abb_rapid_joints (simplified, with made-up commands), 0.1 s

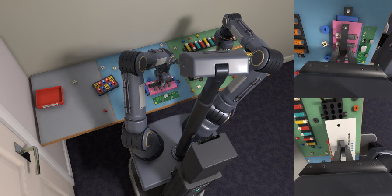R joints 45 3 31 97 -22 77 -100, 372 -382 197, 0 0 -100, -100 0 0, 13. L joints -36 45 6 98 -25 54 -32, 387 -63 43, 0 0 -100, -100 0 0, 28. Torso joints 429. Base. Camera -326 335 1202, 47 -21 -86, -35 -94 4
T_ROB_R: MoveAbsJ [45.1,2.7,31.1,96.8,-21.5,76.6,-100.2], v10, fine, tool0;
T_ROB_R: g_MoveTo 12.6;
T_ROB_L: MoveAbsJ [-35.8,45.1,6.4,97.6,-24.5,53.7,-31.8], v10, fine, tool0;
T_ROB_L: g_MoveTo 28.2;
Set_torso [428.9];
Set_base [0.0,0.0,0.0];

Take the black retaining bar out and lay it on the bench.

T_ROB_R: g_MoveTo 0.4;
T_ROB_L: g_MoveTo 8.2;
Set_base [-0.1,0.0,0.0];
